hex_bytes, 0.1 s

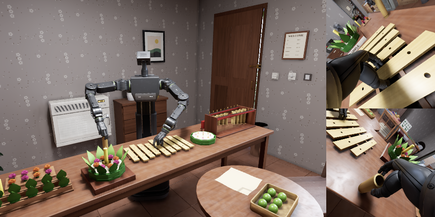R -445 595 1455, 0 100 0, 56 0 -83, 47, tips 12 9 105, 20 69 105, 6 69 105, -9 34 55, -18 33 50. L -43 680 1468, -1 100 0, 87 1 50, 43, tips 12 -11 105, 20 -67 106, 5 -66 105, -8 -34 55, -18 -33 50. Base. Camera 1488, 0 25 97, 100 1 0

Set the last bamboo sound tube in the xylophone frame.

8008008008008008006AA8008008008008008008008008008008008008008008008047FC800800800800740800800800800800800800800800800800800800800800800800800
